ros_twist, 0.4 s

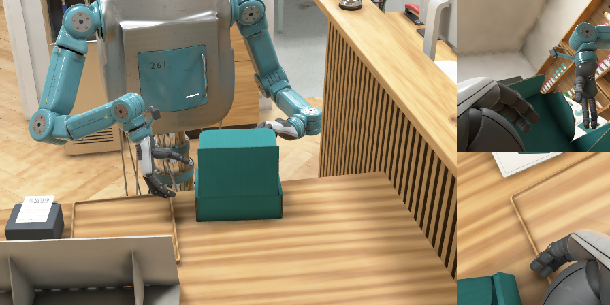R 433 -61 916, 13 80 -58, 52 -56 -65, 80, tips 15 -1 125, 21 94 126, 4 95 126. L 376 164 918, 34 -76 -55, -34 45 -83, 58, tips 15 -11 124, 21 -83 125, 4 -83 126. Base. Camera 1937 -327 1913, -83 22 -52, 27 96 -1

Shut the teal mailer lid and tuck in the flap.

right_twist: {linear: {x: 0.097, y: -0.016, z: 0.036}, angular: {x: -0.01, y: -0.01, z: 0.16}}
right_gripper: {position: 0.080}
right_thumb: {thumb_x: 0.000, thumb_y: 0.000, thumb_z: 0.000}
right_index: {index_x: 0.000, index_y: 0.000, index_z: 0.000}
right_middle: {middle_x: 0.000, middle_y: 0.000, middle_z: 0.000}
left_twist: {linear: {x: 0.071, y: 0.174, z: 0.102}, angular: {x: 0.19, y: -0.11, z: 0.08}}
left_gripper: {position: 0.058}
left_thumb: {thumb_x: 0.000, thumb_y: 0.000, thumb_z: 0.000}
left_index: {index_x: 0.000, index_y: 0.000, index_z: 0.000}
left_middle: {middle_x: 0.000, middle_y: 0.000, middle_z: 0.000}
cmd_vel: {linear: {x: 0.000, y: 0.000}, angular: {z: 0.000}}
